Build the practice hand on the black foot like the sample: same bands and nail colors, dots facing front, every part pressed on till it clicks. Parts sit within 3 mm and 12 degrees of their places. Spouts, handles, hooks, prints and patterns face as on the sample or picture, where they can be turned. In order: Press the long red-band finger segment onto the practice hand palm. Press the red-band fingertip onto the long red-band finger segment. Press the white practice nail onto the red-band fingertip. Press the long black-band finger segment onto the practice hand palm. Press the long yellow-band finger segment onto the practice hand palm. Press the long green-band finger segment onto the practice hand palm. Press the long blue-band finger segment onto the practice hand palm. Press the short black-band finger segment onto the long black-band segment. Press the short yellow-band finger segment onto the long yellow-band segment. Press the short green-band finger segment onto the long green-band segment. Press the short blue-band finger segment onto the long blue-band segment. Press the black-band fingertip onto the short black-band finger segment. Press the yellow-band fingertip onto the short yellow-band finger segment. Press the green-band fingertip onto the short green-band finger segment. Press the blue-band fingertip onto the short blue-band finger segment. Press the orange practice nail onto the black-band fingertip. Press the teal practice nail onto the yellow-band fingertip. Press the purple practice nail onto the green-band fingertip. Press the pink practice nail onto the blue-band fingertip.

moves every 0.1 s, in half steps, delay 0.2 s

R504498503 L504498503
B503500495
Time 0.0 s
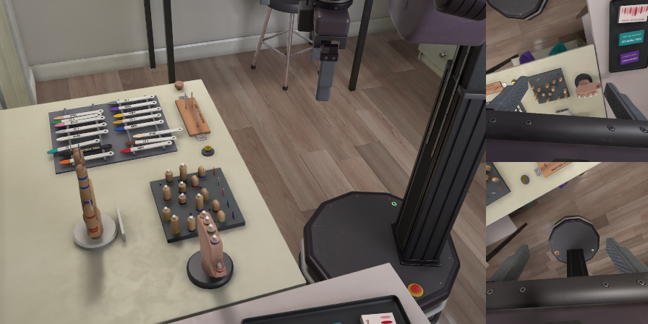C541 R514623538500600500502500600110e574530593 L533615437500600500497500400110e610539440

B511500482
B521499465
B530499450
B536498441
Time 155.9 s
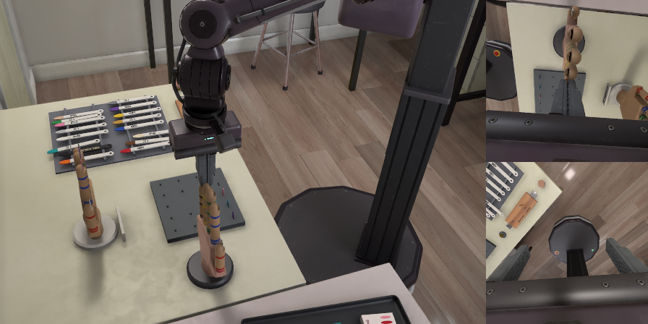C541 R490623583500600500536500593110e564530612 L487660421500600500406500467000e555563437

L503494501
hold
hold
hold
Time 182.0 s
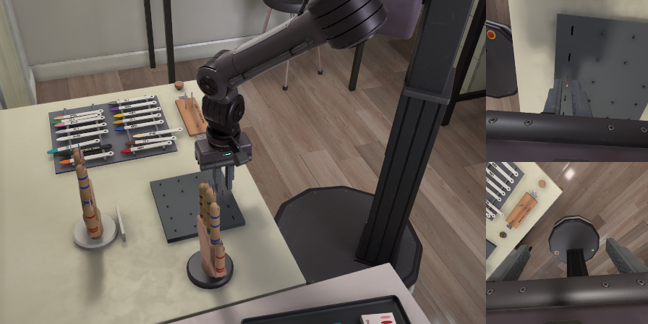C541 R489623582500600500536500593110e564530613 L494704462500600500406500466013e540583433

hold
hold
L503498501500500500487
hold
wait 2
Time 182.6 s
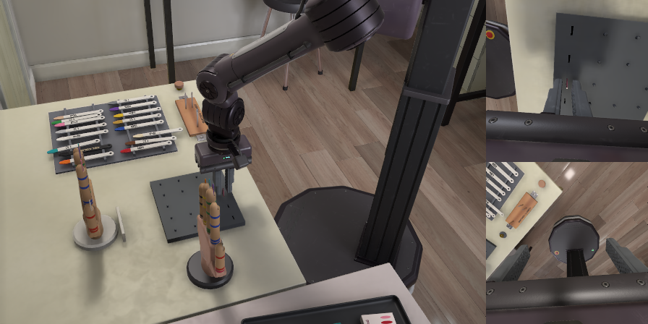C541 R489623582500600500536500593110e564530613 L494705462501600500406500466013e539583433

hold
hold
L503480501
L502462499
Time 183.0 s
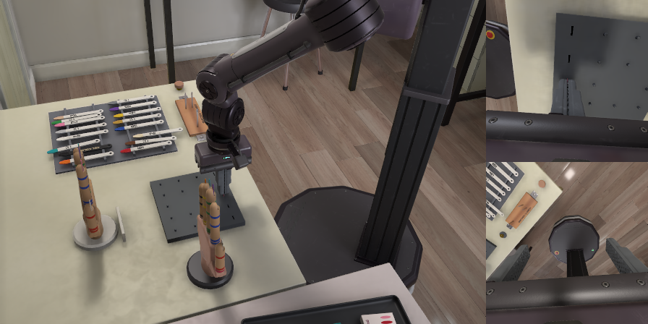C541 R489623582500600500536500593110e564530613 L494705462501600500406500466000e539583433

L502448490
L503440479e536470500
L502430468e543468501
L503422458e547464503
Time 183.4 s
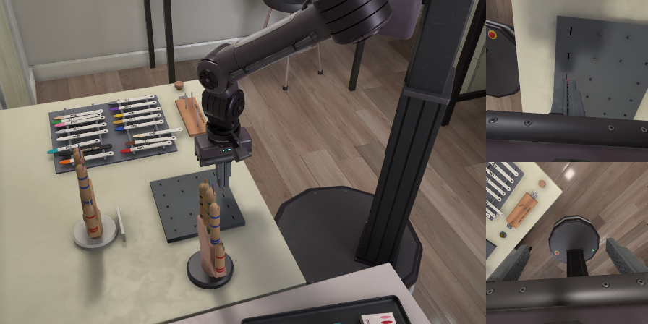C541 R489623582500600500536500593110e565530613 L494696460500600500406500466000e545578433

L502416452
L502414447
L501412441
L502414438
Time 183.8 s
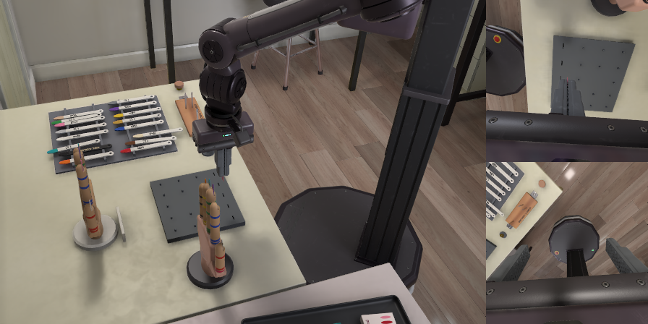C541 R489623582500600500536500593110e564530613 L494679450500600500406500466000e556569434

L502416438
L503418436
L503424436
L503430436
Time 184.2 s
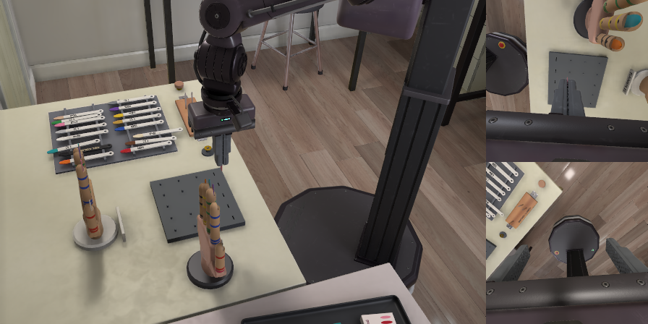C541 R489623582500600500536500593110e564530613 L493660436500600500406500466000e563561438

L503440436
L502452438e485476514
L502466443e477472516
L501478445e474482511
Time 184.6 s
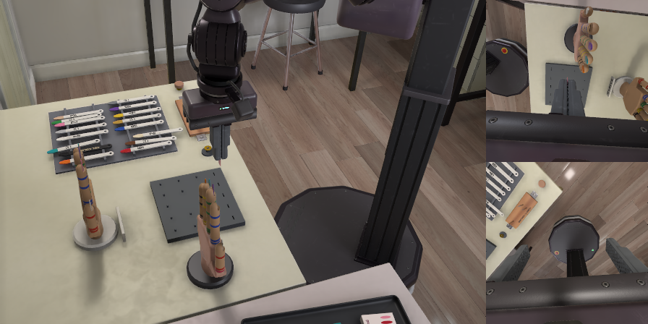C541 R489623582500600500536500593110e564530613 L493646422500600500406500466000e563556441

L503490449
L502502456
L502516465
L504526473
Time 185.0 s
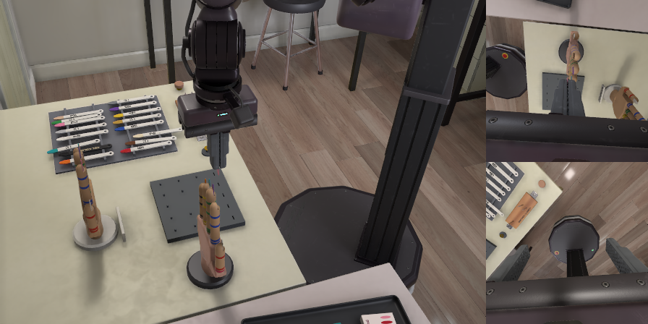C541 R489623582500600500536500593110e564530613 L493642410501600500406501466000e558554443

L503528487
L504528498
L504518503
hold
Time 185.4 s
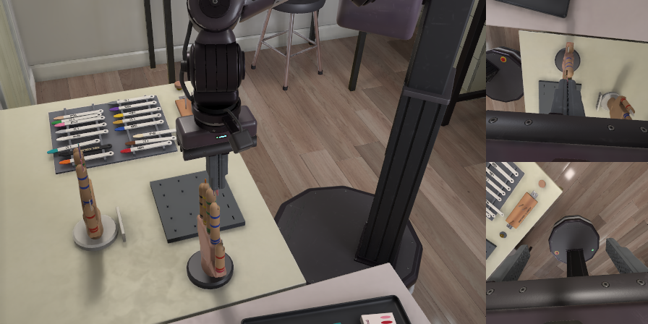C541 R489623582500600500536500593110e564530613 L493648405501600500406501466000e557556441

hold
hold
hold
L503502501
L503508501
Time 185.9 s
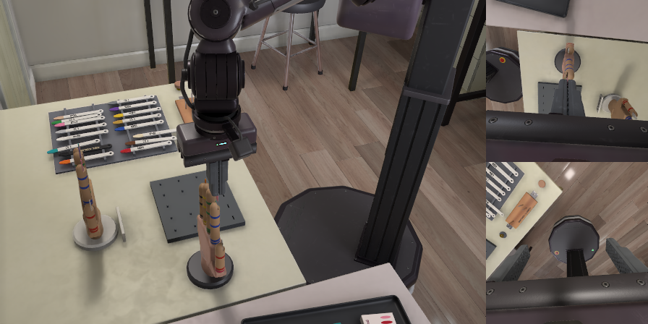C541 R489623582500600500536500593110e564530613 L493649405501600500406500466000e557557440

L503512501
L503512501
L503510501
L500510500
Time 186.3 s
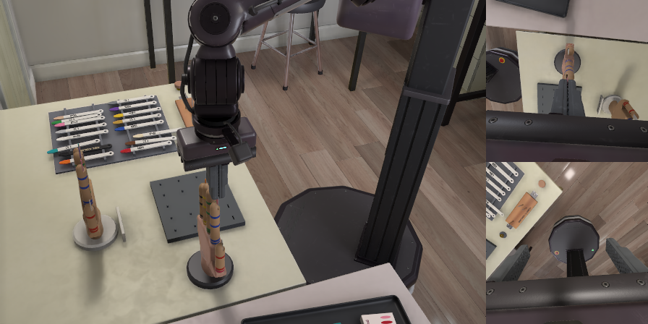C541 R489623582500600500536500593110e564530613 L493652405501600500406501466000e556558440

L500508500
L501508502
L501508502
L503506501
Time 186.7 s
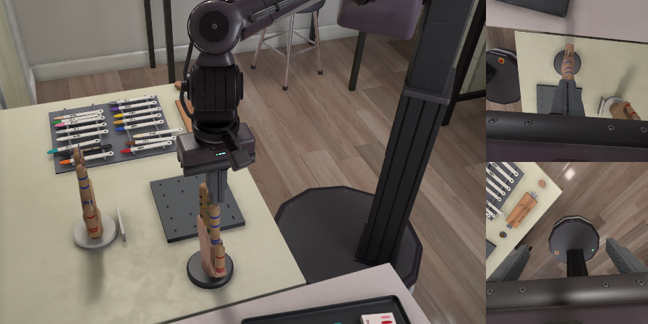C541 R489623582500600500536500593110e564530613 L493654405501600500406501466000e556559439

L503502501
hold
hold
L503508501
L503514501
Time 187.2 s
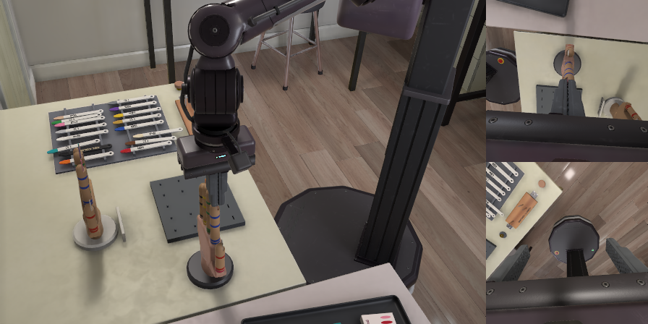C541 R489623582500600500536500593110e564530613 L493655405501600500406501466000e556559439

L503520501
L503524501
hold
hold
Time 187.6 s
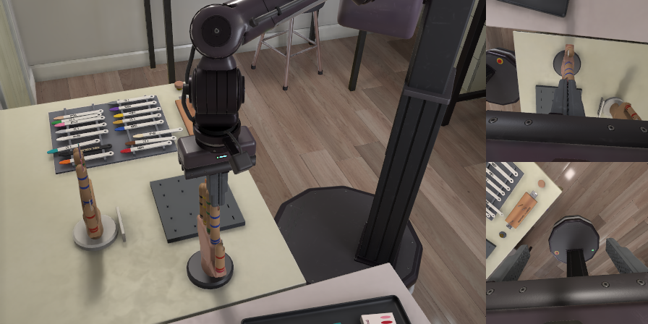C541 R490623583500600500536500593110e564530612 L493656405500600499406500466000e555560439

L503508501502502499500
L503496501
L503494501
hold
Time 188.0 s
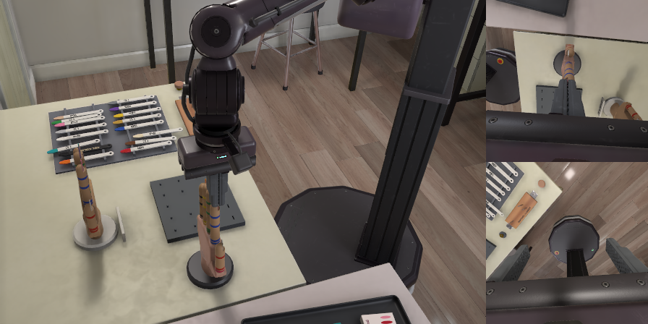C541 R489623582500600500536500593110e564530612 L493656405501600500406501467000e555560439

hold
hold
L503494501498500501513
hold
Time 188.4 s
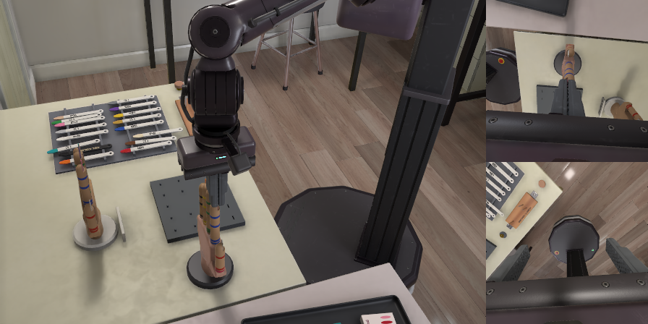C541 R489623582500600500536500593110e564530613 L493656405501600500406501467000e556559439

hold
hold
hold
hold
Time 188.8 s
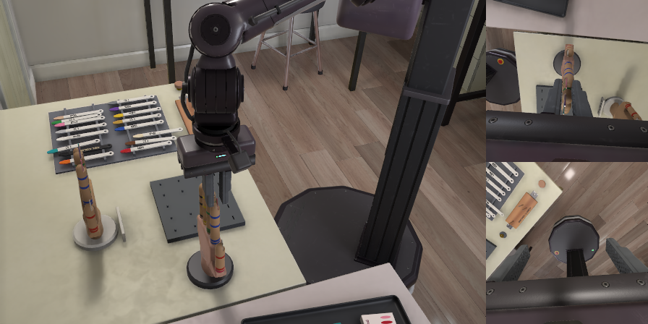C541 R489623582500600500536500593110e565530613 L493655405500600500406500467013e556559439

hold
hold
L504498503
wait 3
L503484501
L506470504
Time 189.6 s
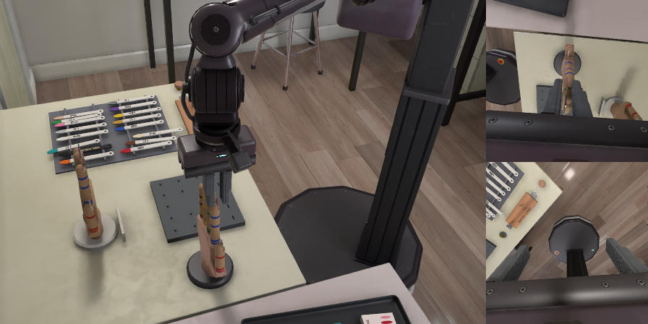C541 R489623582500600500536500593110e564530613 L493655405500600500406500467013e556559439

L522460509
L540460518500500500537
L559464524
L567472526
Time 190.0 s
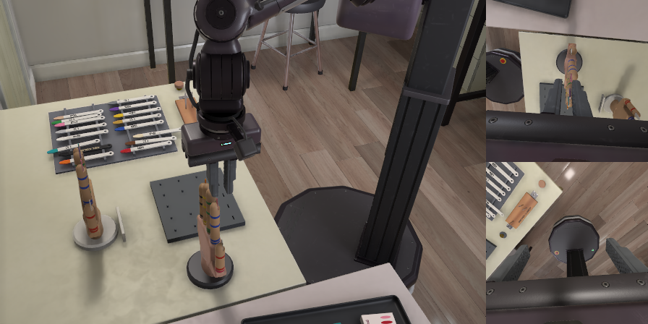C541 R489623582500600500536500593110e564530613 L497648406500600499406500467013e561555442

L570478527
L568484528
L557488525e555502515
L545492518e551532494
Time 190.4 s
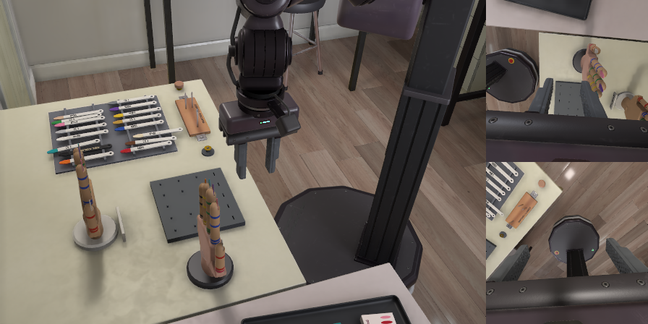C541 R489623582500600500536500593110e564530613 L510643411500600499406500467046e572551446

L528496511e531534486
hold
hold
hold
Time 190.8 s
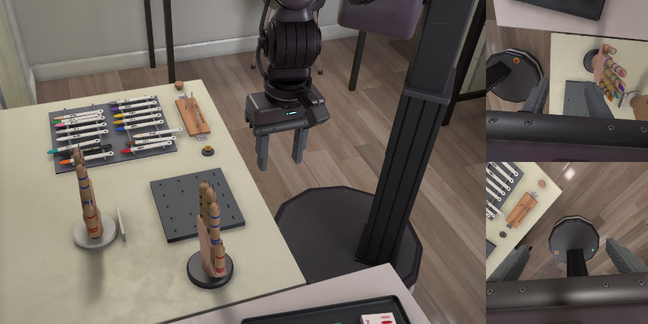C541 R489623582500600500536500593110e564530613 L518642414500600500406500467050e584555446

hold
hold
hold
hold
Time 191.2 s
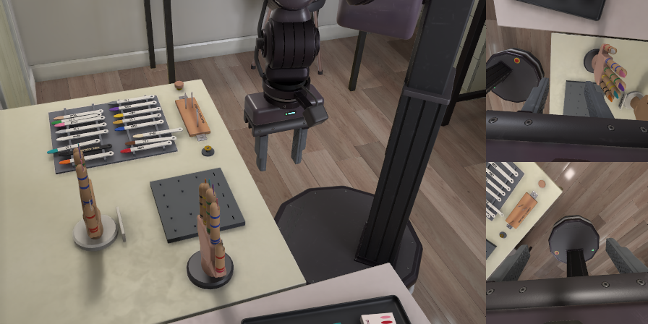C541 R489623582500600500536500593110e564530613 L518642415501600500406500467050e584555446

hold
hold
hold
hold
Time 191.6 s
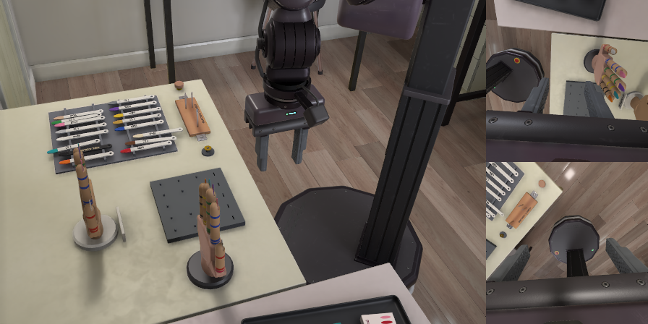C541 R489623582500600500536500593110e564530613 L518642414501600500406500467050e584555446

hold
hold
hold
hold
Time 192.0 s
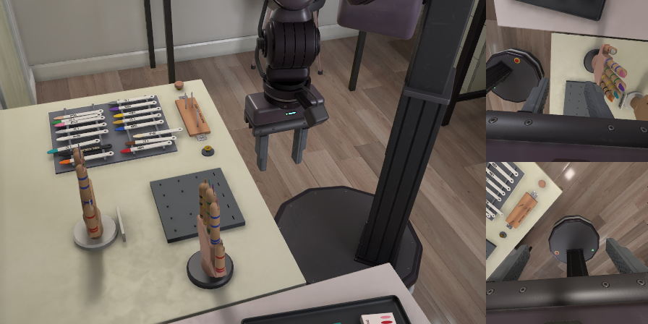C541 R489623582500600500536500593110e564530613 L518642414501600500406500467050e584555446

done
